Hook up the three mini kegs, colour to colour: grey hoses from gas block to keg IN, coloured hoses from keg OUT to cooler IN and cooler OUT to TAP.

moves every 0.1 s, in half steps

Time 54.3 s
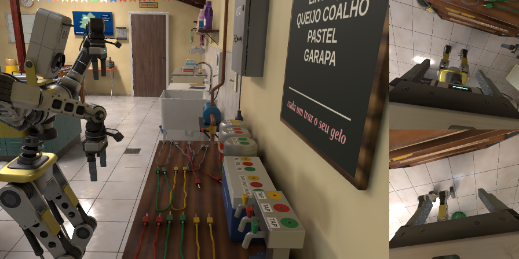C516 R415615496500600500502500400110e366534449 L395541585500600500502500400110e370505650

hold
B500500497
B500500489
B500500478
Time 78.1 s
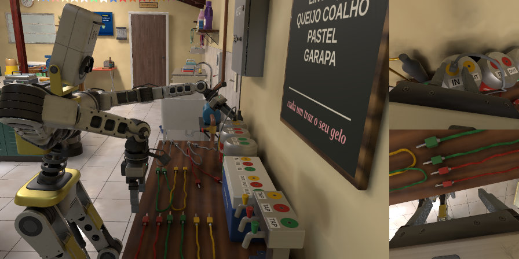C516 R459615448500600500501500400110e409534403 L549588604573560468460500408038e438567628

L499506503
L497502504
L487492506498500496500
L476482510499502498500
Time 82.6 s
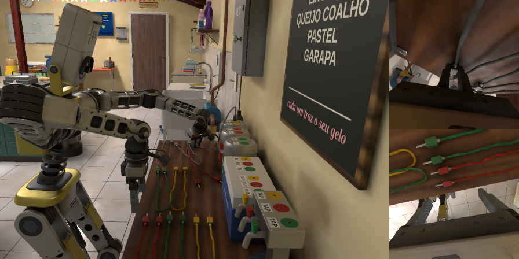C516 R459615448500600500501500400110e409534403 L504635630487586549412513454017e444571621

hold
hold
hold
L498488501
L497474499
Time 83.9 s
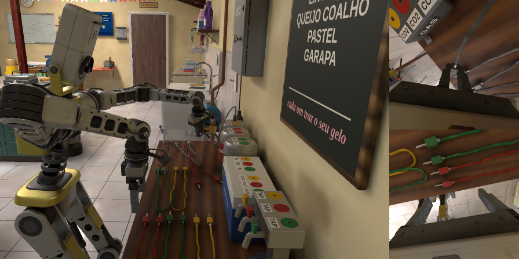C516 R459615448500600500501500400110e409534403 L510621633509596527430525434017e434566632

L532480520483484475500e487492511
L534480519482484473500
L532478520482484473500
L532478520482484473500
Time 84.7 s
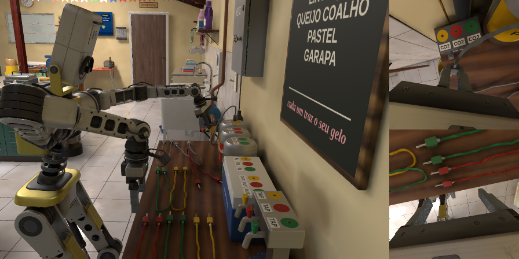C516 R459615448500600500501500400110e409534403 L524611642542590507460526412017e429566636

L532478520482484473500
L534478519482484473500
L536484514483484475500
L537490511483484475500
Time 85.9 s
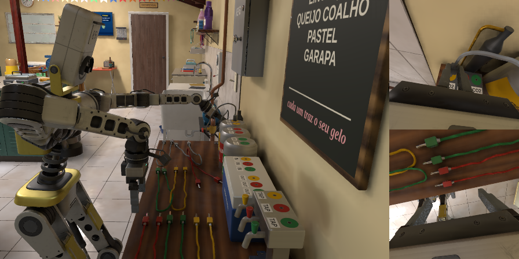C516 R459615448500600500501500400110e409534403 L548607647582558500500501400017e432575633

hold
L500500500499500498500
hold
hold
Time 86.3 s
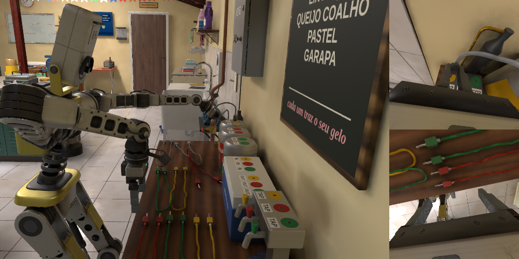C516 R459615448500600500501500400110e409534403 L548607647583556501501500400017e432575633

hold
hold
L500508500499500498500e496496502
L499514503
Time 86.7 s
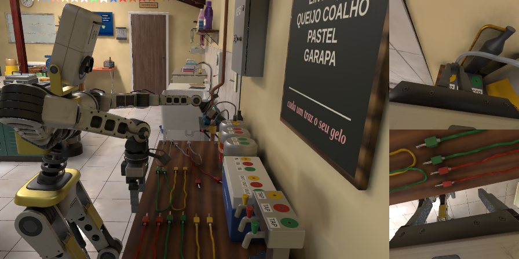C516 R459615448500600500501500400110e409534403 L548608647583556500501500400017e432575633

L499516503499500498500
L500518500
L501518497
L502516499
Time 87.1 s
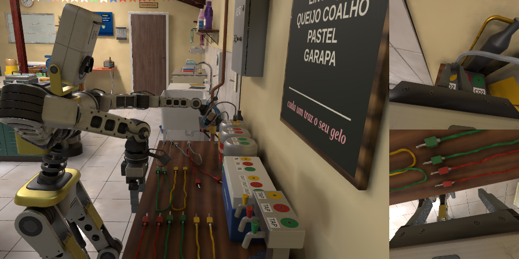C516 R459615448500600500501500400110e409534403 L548611647584555500501499400017e431576633

L504512500
L509516500
L507524501
L500524500500500504500
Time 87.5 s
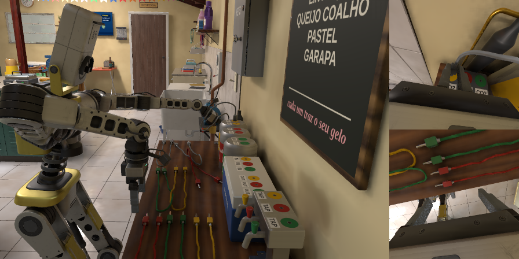C516 R459615448500600500501500400110e409534403 L549614647583555500501499400017e433578632

L496528500
L494538501502500508500
L494546501501500511500
L494550501500500513500
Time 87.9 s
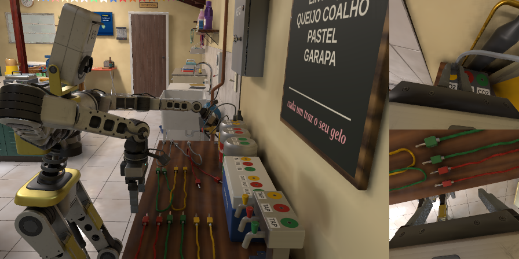C516 R458615448500600500501500400110e409534403 L549616647584554501501500400017e433579631

L494558501
L491568500502502517500
L491572500
L491570500501502520500
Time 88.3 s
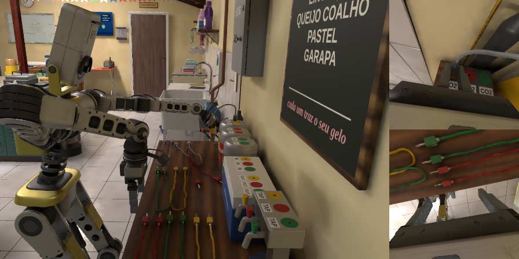C516 R458615448500600500501500400110e409534403 L549619647584554501501500400017e434581630

L489572501502502517500
L488568499502502513500
L491552500501502511500
L494532501502502508500
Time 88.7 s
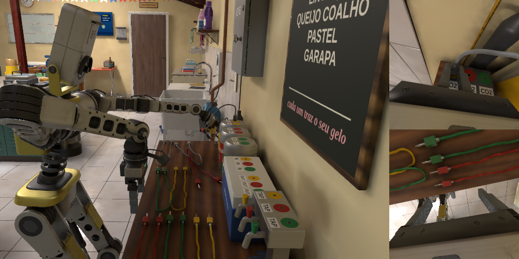C516 R458616448500600500501500400110e409534403 L549619647585553501501500400017e433581631

L497512499500502504500
L497494499500500500500
L497490499499500498500
hold
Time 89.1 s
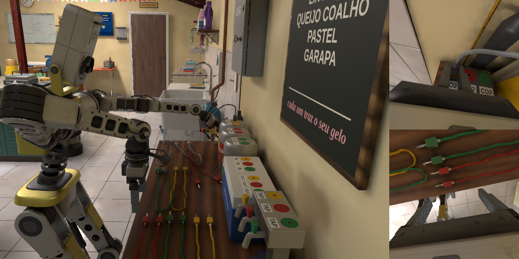C516 R459615448500600500501500400110e409535403 L549619647585553501501500400017e431581632

hold
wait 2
L497498499500500500500
hold
hold
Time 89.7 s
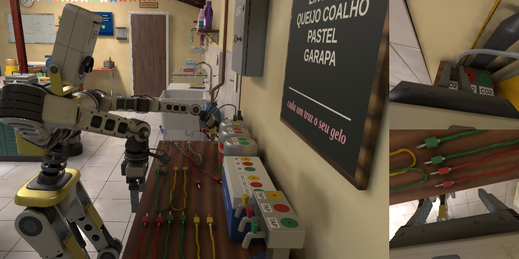C516 R459615448500600500501500400110e409534403 L549619647585553501501500400017e432581632

hold
L500498500
hold
hold
hold
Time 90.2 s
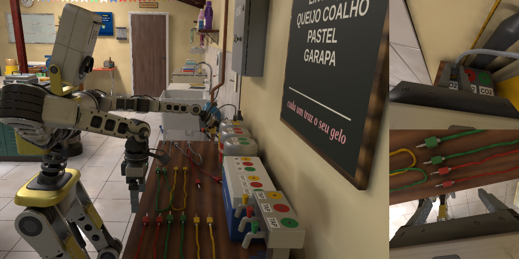C516 R459615448500600500501500400110e409534403 L549619647585553501501500400017e432581632

L500500500500500500515
hold
hold
hold
L496498500
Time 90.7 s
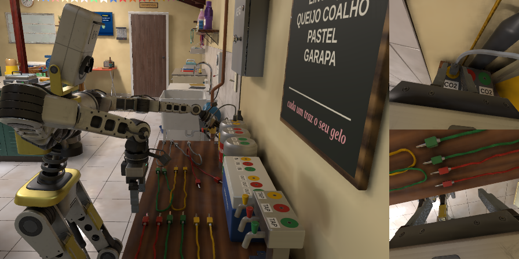C516 R459615448500600500501500400110e409534403 L549619647585553501501500400032e432581632

L485490501
L471480501502502499500
L448476499504504503500
L426476499509508509500
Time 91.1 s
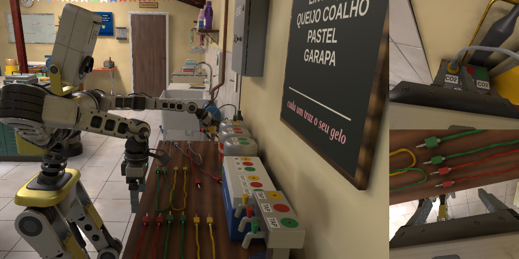C516 R459615448500600500501500400110e409534403 L542615647585553500500501400032e424578638

L412478499514514515500
L405478498518518522500
L403478499520520523500
L403478497520522523500
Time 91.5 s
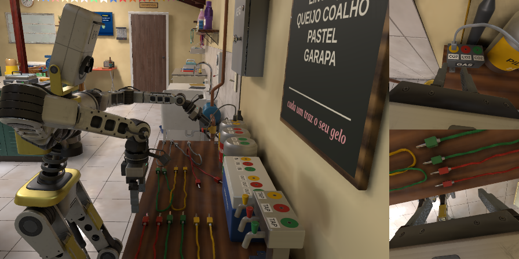C516 R459615448500600500501500400110e409534403 L521610647576565498487513402032e407572647

L405472493521522525500
L409464491521522525500
L415454486521522525500
L419446480521522525500
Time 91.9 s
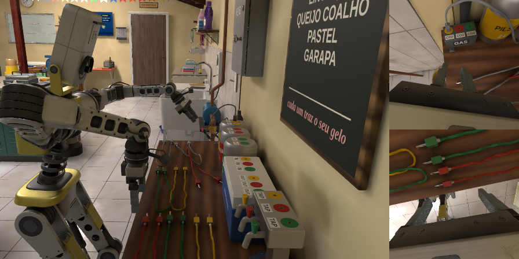C516 R459615448500600500501500400110e409534403 L501602645563578499468525409032e395568650

L422442478521522525500
L424440477521522525500
L424440477521522525500
L422440478521522525500
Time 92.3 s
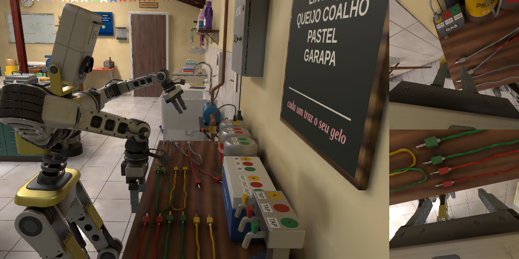C516 R459615448500600500501500400110e409534403 L484589640548588504449532420032e391566650

L422440478521522525500
L427444478521520525500
L441458480521520525500
L459478485521522525500
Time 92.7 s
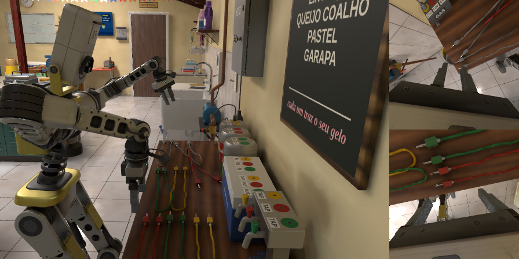C516 R459615448500600500501500400110e409534403 L469578636533594513432533434032e393564650

L484506490521522525500
L504532496520522523500e530496492
L522552500520520522500e532498493
L535562503519518520500e539506492
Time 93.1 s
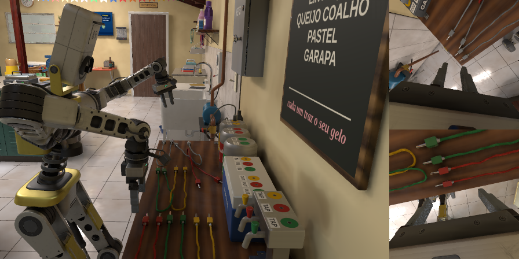C516 R459615448500600500501500400110e409534403 L469583635519595524417529452032e400564649

L539568503517516521500e546510489
L539568503517516521500e545510487
L539568503518518518500e544510485
L539566503518518518500
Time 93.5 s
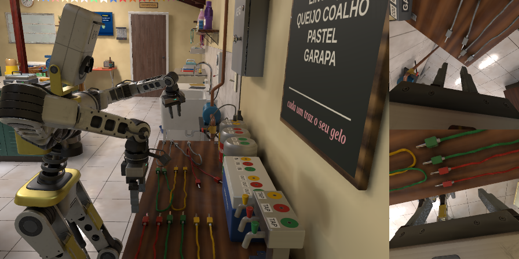C516 R459615448500600500501500400110e409534403 L477599635508593535408520467032e410566646

L540566505518516518500
L542566504518516518500
L541566502518516518500
L539564503518516518500
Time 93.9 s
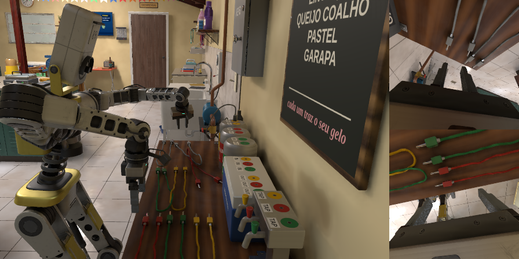C516 R459615448500600500501500400110e409534403 L486614636500588547402510481032e421570641

L536558505517516516500
L530548503513514513500
L521534501509510509500
L513520500504506504500
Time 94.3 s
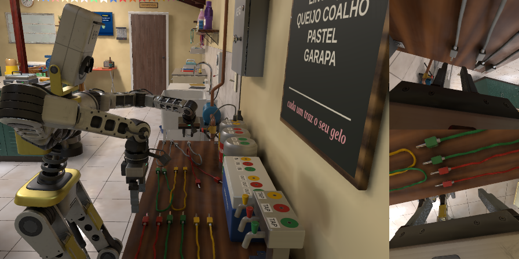C516 R459615448500600500501500400110e409534403 L493624637495583556400500491032e430574635

L507508501503502501500
hold
L500500500500500500500
hold
hold
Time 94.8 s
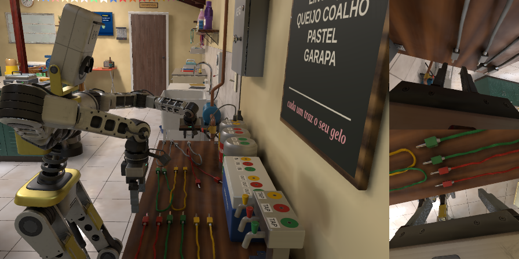C516 R459615448500600500501500400110e409534403 L494626637495582557400500492032e431575634

L500510500
L500520500
L501532497
L501538497500502500500
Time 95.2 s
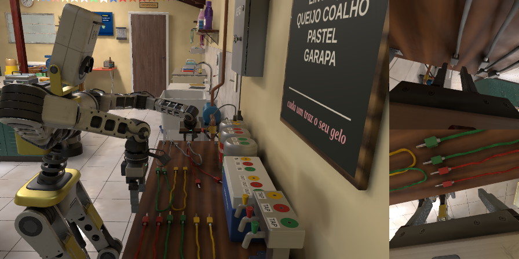C516 R459615448500600500501500400110e409534403 L494631637495582557400500493032e431576634

L501536497
L501526497
L502514499
hold
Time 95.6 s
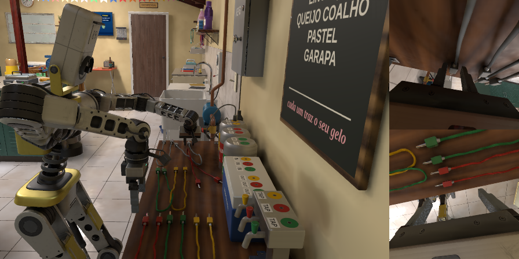C516 R459615448500600500501500400110e409534403 L494636636496582557400500493032e431579633

hold
L500500500499500498468
hold
L500500500500500500500
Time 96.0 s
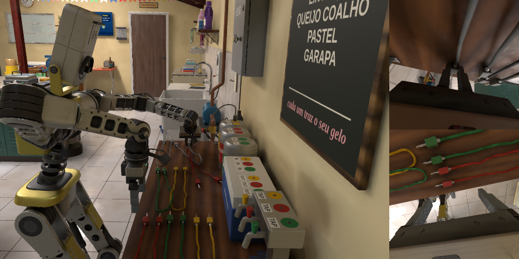C516 R459615448500600500501500400110e409534403 L494636636496582557400500493017e431579633

hold
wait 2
L497488499
L496474500e495482507
L492458497494496496500
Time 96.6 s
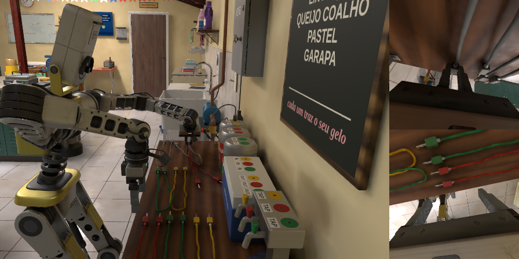C516 R459616448500600500501500400110e409534403 L494633636496582557400500493017e431577634

L489448487488492493500
L502448463479490488500
L519454439475488486500
L529458423474486484500
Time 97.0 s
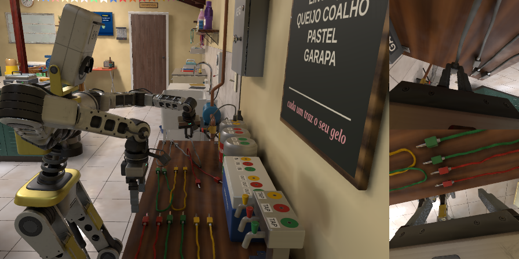C516 R459615448500600500501500400110e409534403 L495622629500590545401507485017e429573635

L532458420472484485500
L532456420472484485500
L531456418471486483500
L531456418471486483500
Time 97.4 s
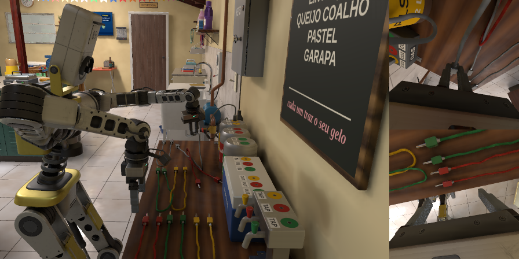C516 R459615448500600500501500400110e409534403 L502612611508596525405515472017e435572631

L532456420471486483500e522486480
L533456421471486483500
L532456420472486485500
L534454419472486485500
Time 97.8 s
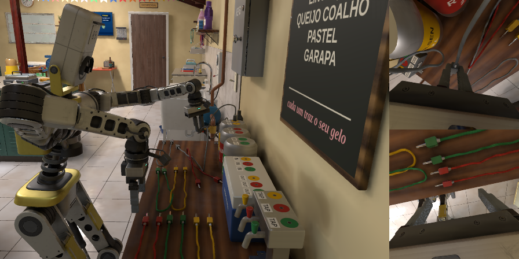C516 R459615448500600500501500400110e409534403 L509602593518598505411519458017e440569626

L534454421473484482500
L533454421473484482500
L532454420471486483500
L534452421471486483500
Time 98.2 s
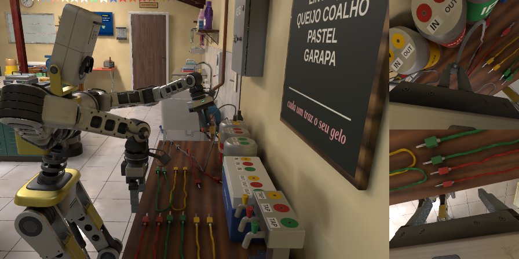C516 R459615448500600500501500400110e409534403 L516592575531594488420519443017e445568620

L534452421471486483500
L533452421471486483500e518492473
L534452423471486483500e519490471
L537456426473486482500e518496469
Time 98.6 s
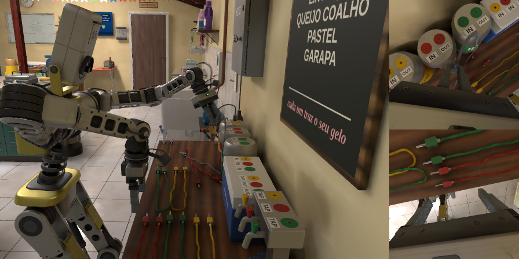C516 R459615448500600500501500400110e409534403 L524581557545585473429515431017e449567613

L542464428473486482500
L550474435471486483500
L556486441472486485500
L557498452477486485500
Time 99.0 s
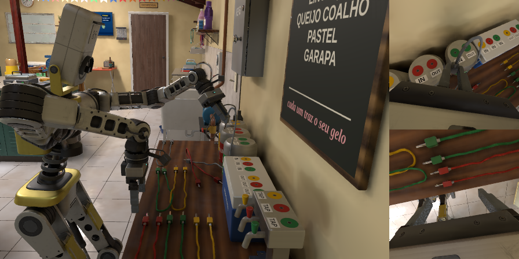C516 R459615448500600500501500400110e409534403 L535575542558572462439508421017e453568605

L556504459480488486500
L552508465480490487500
L547508473483492488500
L533506481488494493500
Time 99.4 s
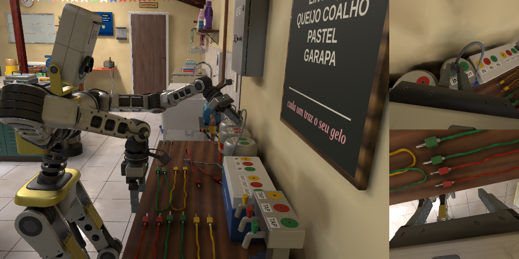C516 R459615448500600500501500400110e409534403 L546577534568560457446502416017e456572597

L519502488493496495500
L508502494
hold
hold
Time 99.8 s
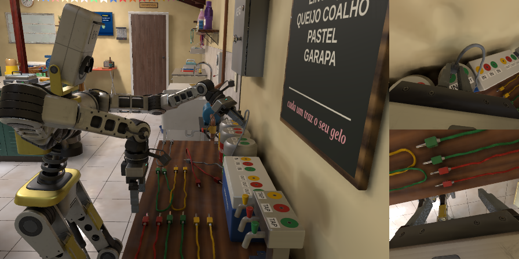C516 R459615448500600500501500400110e409534403 L549577533570557457447500415017e456573595

hold
hold
L499508503501500502500
L496516504502500504500
L496518502502500504500
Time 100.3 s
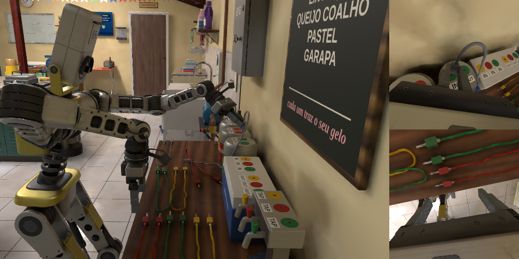C516 R459615448500600500501500400110e409534403 L548579533569559457447500415017e456574596

L498516501
L499516498
L502516499
L505512497
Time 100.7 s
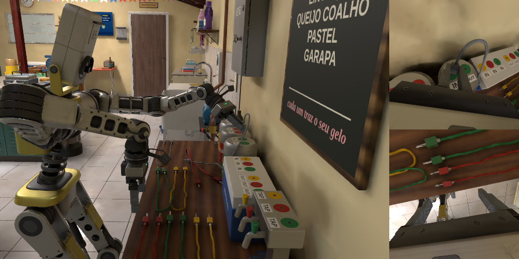C516 R459615448500600500501500400110e409534403 L549582533569558457447500415017e456575596

L509512496
L505518497502500504500
L502522499501500502500
L501530502502500504500
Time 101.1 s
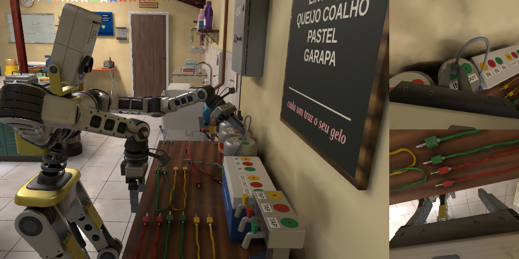C516 R458615448500600500501500400110e409534403 L549584533569559457447500415017e456576595

L501540502
L501550502503498510500
L503552501504498512500e500504496
L503564501506500513500
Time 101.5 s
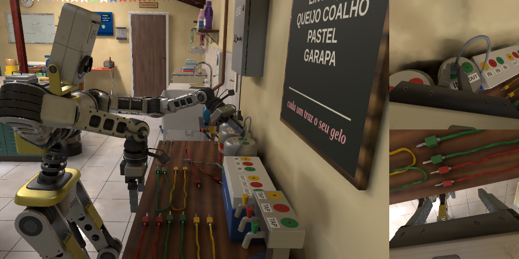C516 R458615448500600500501500400110e409534403 L549586533569558457448499415017e456577596

L503574501507500514500
L504584500509500518500
L504592500
L503584501505498515500
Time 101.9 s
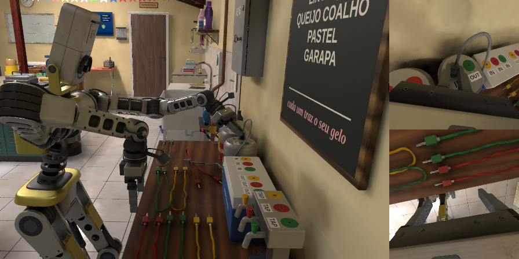C516 R458615448500600500501500400110e410534403 L549589533569558457447499415017e455578596

L501572502505498511500
L503554501505500511500
L502534499504502509500
L500512500502502504500
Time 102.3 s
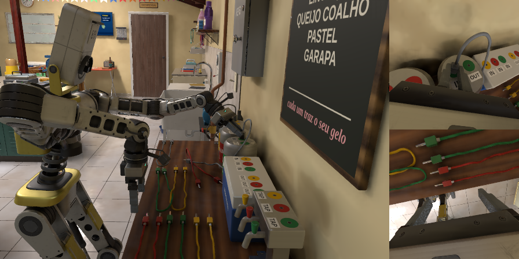C516 R458615448500600500501500400110e409534403 L549589533570557457448499415017e455580597

L500496500502502499500
L500492500501500497500
L499490498
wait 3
L498498501500500500500
hold
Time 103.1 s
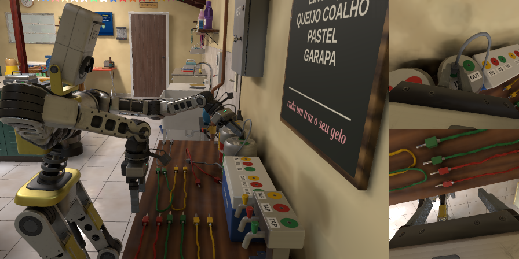C516 R459615448500600500501500400110e409534403 L549589533570557457448499415017e455580598

hold
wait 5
L500500500500500500515
hold
L498502501
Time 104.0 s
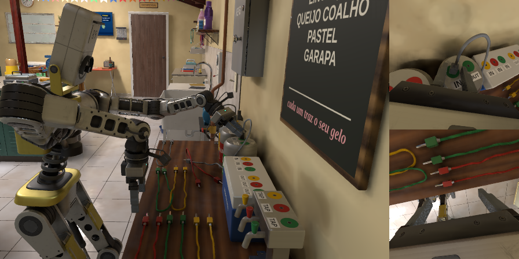C516 R459615448500600500501500400110e409534403 L549588533570557456448500415032e455579597

hold
L496502502
L490494507
L478486515502500499500
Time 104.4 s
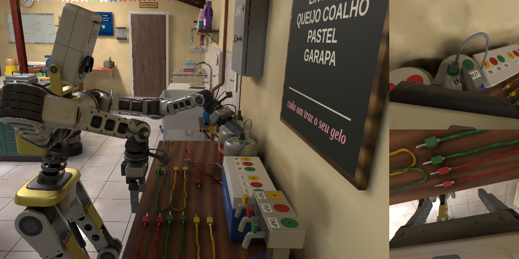C516 R459615448500600500501500400110e409534403 L547587534570557457448500415032e454579599

L461480524504502503500
L445482534509504509500
L439486539515506517500
L438496537520508523500
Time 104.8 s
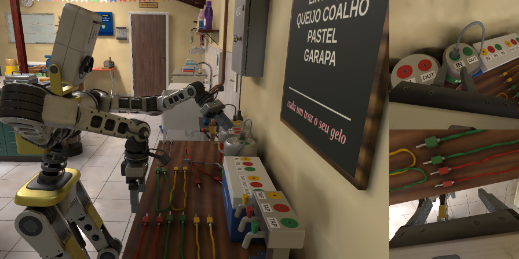C516 R459615448500600500501500400110e409534403 L535584541563566460445502417032e451577607

L438506537522508527500
L438518537523508529500
L438528537525508528500
L438534537525508528500
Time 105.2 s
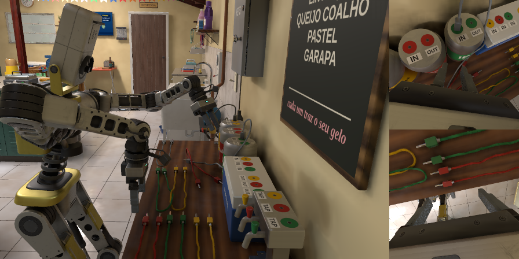C516 R459615448500600500501500400110e409534403 L521588550546584470439505421032e450573612

L438534537522508527500
L438536537522508527500e489492519
L441536538522510527500e492490515
L444534536523508529500
